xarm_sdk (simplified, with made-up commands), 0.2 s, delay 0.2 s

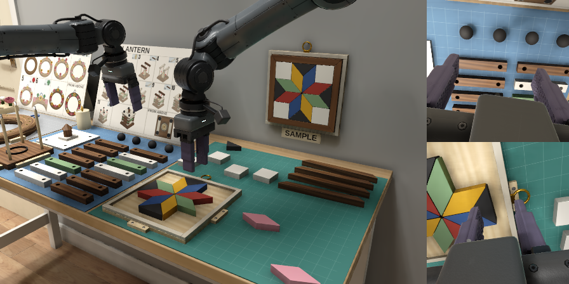R 210 -143 865, 0 0 -100, 100 -5 0, 42. L 325 186 940, 16 -2 -99, -11 -99 0, 94. Base. Camera -453 -603 1219, 80 49 -35, 52 -85 -1
right.set_servo_cartesian([209.7, -143.4, 865.2, -179.8, -0.2, 87.2])
right.set_gripper_position(378)
left.set_servo_cartesian([324.9, 185.8, 939.6, -179.9, -9.2, -6.4])
left.set_gripper_position(850)
base.move(0.0, 0.0, 0.0)

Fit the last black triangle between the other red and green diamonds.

right.set_servo_cartesian([323.0, -123.2, 882.5, -179.9, -0.2, 80.2])
right.set_gripper_position(428)
left.set_servo_cartesian([325.7, 186.1, 940.0, -179.8, -9.2, -6.4])
